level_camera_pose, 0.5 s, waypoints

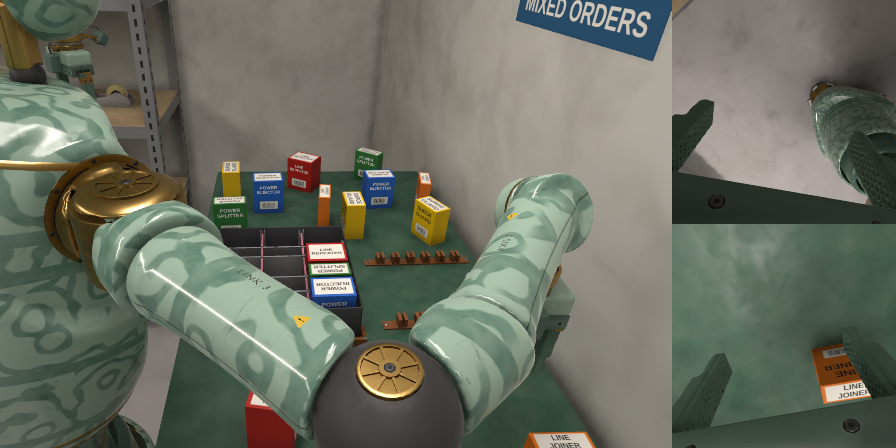R 218 429 428, -1 100 1, 100 1 7, 92. L -554 326 1055, 0 100 0, 75 0 -66, 110. Base. Camera 558, 2 49 87, 100 -5 0
R555607357499600501600501507092 L361582514500600500575500434110 B500500500

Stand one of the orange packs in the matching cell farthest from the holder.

R571610338500600500600500506092
